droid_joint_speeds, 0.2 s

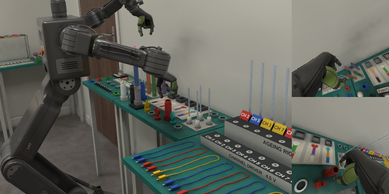R joints 72 41 -91 123 35 -95 103, 442 -152 873, 0 -1 -100, 93 -36 0, 27, tips 15 18 125, 16 76 125, 6 44 75, -10 40 66, -21 39 60. L joints 93 46 -66 113 65 -105 72, 489 199 1117, 0 0 -100, -97 -26 0, 28, tips 15 -17 124, 15 -77 125, 6 -43 75, -10 -40 66, -22 -39 60. Torso joints 415. Base. Camera -183 -1518 1352, 34 89 -31, 93 -37 -6

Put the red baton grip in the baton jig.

[-0.01, 0.00, -0.01, -0.01, -0.02, 0.01, 0.00, 0.73, 0.000, 0.010, 0.000, 0.000, -0.008, 0.000, 0.000, 0.000, 0.000, 0.000, 0.000, 0.000, 0.000, 0.000, 0.000, 0.00, 0.00, 0.00, 0.00, 0.00, 0.00, 0.00, 0.71, 0.000, 0.000, 0.000, 0.000, 0.000, 0.000, 0.000, 0.000, 0.000, 0.000, 0.000, 0.000, 0.000, 0.000, 0.000, 0.000, 0.000, 0.000, 0.00]
